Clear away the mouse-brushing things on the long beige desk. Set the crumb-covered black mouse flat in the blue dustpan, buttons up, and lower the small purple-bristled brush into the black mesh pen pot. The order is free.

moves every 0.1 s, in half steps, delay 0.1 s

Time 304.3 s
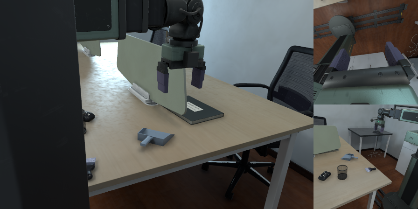C522 R516551413500600500589500546094e498502396

hold
B500505500
B500518500
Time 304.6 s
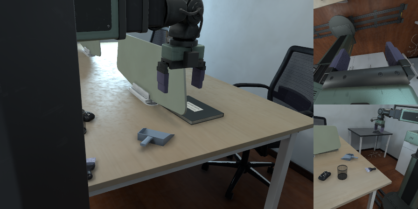C522 R516551413500600500589500546094e498502396

B500534500
B500545500
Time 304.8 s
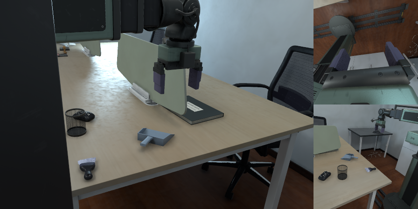C522 R509551410500600500589500546094e491502393

B500547500
B500540500
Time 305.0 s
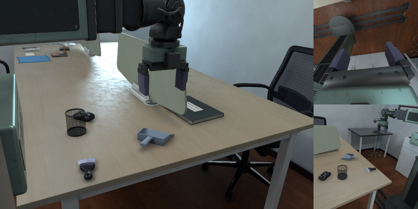C522 R499551405500600500589500546094e481502388

B500526500
B500510500
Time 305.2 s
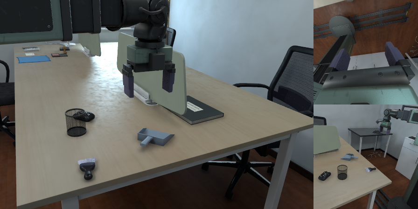C522 R493550401500600500589500546094e475502384

hold
hold
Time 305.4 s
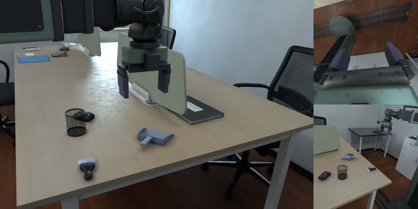C522 R493551402500600500589500546094e475502384

hold
hold
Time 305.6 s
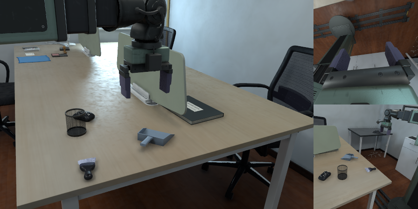C522 R494551402500600500589500546094e475502385

hold
R491500504500502500460
R476500510500502500460
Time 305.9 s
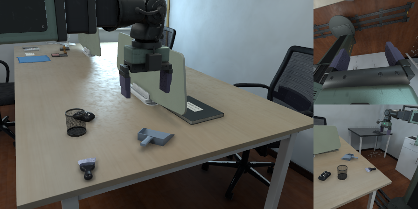C522 R494551402500600500589500546094e475502385

R456500518500504500460
R434500525500508500460
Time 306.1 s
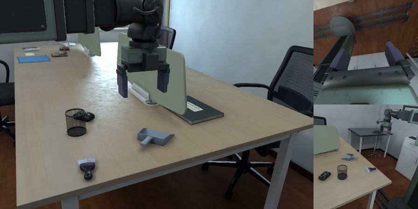C522 R491551403500600500589500545091e473502385

R416500532500510500471
R403500538501512502500
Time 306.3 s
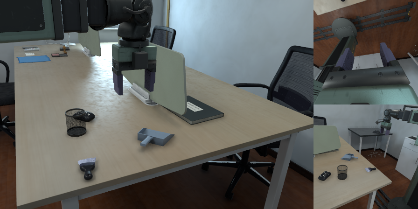C522 R482551407501600500591500542055e463502388

R396500541501514502500
R397500540501512502500
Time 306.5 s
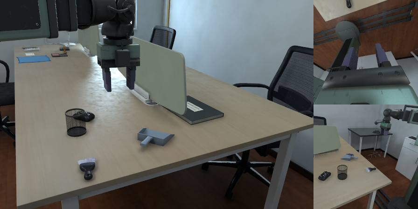C522 R470551411500600500593500537048e454502392

R410500535501510502500
R426500530501510502500
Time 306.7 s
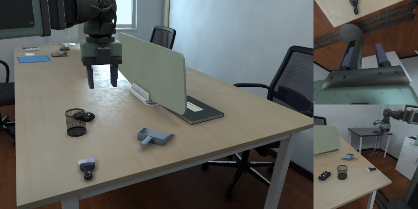C522 R462551415500600500594500534048e449502393

R450500521
R470500512501502502500
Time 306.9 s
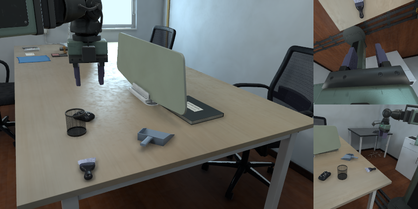C522 R454551418500600500595500530048e443502395

R485500506
R494500502500502500500
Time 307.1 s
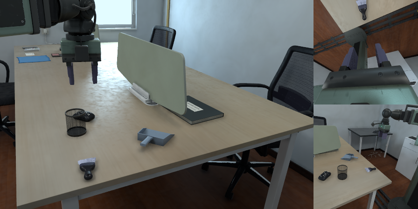C522 R450551420500600500596500529048e440502397

R500500500
hold
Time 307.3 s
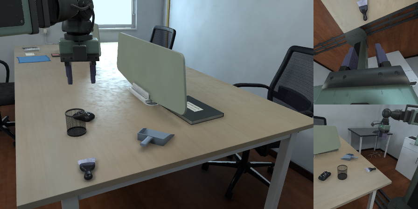C522 R449551420500600500596500528048e440502397

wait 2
R500502500
R500508500e500508500
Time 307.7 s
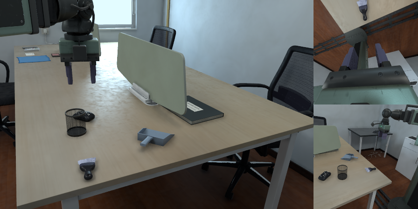C522 R449551420500600500596500528048e440502397

R500518500e500518500
R500528500e500528500
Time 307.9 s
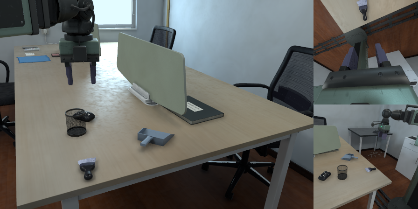C522 R449551420500600500596500528048e440503397

R500536500e500536500
R500542500e500540500
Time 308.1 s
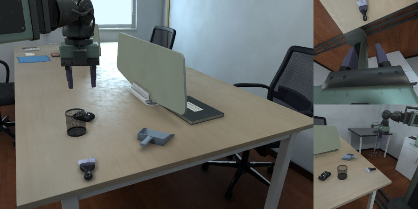C522 R449555420500600500596500528048e440508397

R500550500e500542500
R500558500e500542500
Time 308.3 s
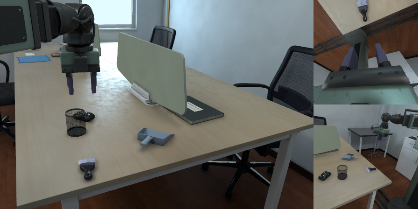C522 R449559420500600500596500528048e440510397

R500558500e500542500
R500556500e500542500
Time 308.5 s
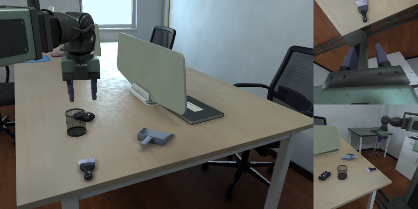C522 R449564420500600500596500528048e440515397

R500558500e500542500
R500556500e500542500
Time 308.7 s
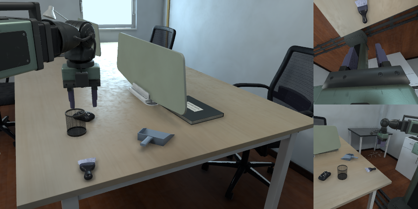C522 R449570420500600500596500528048e440523397

R500556500e500542500
R500556500e500542500
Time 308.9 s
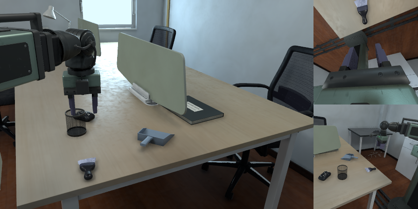C522 R449575420500600500596500528048e440528397

R500556500e500542500
R500556500e500542500
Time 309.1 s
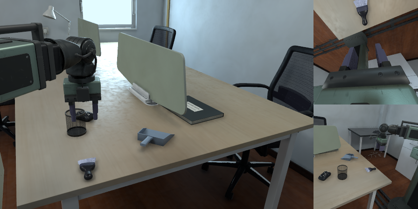C522 R449580420500600500596500528048e440533397

R500554500e500542500
R500554500e500542500
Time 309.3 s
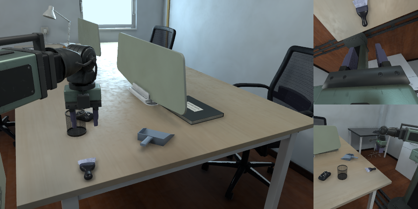C522 R449584420500600500596500528048e440535397

R500556500e500542500
R500554500e500542500
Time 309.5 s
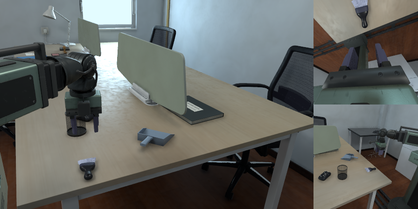C522 R449590420500600500596500528048e440543397

R500556500e500542500
R500556500e500542500
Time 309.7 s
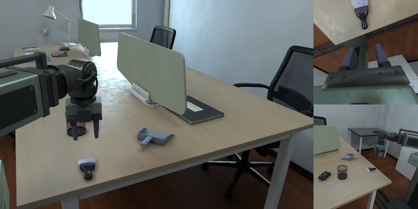C522 R449594420500600500596500528048e440545397

R500556500e500542500
R500556500e500542500
